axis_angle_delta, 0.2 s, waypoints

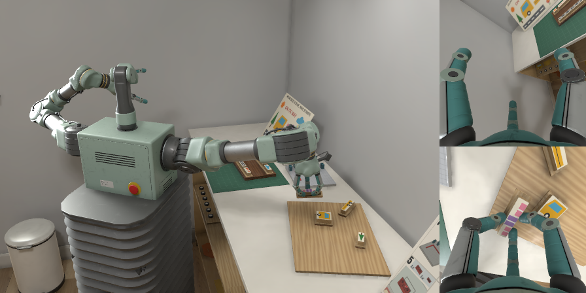R 267 -582 86, 13 -9 -99, -97 -21 -11, 26, tips 0 -22 147, 18 10 146, -18 11 146. L 438 190 365, 77 -52 -37, -64 -64 -43, 142, tips 0 82 147, 71 -41 147, -71 -41 147. Base. Camera -1076 -717 846, 86 31 -40, 33 -94 -1

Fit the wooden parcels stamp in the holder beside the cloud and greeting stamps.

right position: 6.8 3.0 3.4; rotation: -0.20 -0.88 -0.43 30.0; gripper: 1.1; thumb: 0.0 0.2 -0.1; index: -0.1 -0.2 0.0; middle: 0.1 -0.1 -0.1
left position: 0.0 0.1 0.0; rotation: -0.60 -0.80 0.08 0.1
base: 0.0 0.0 0.1
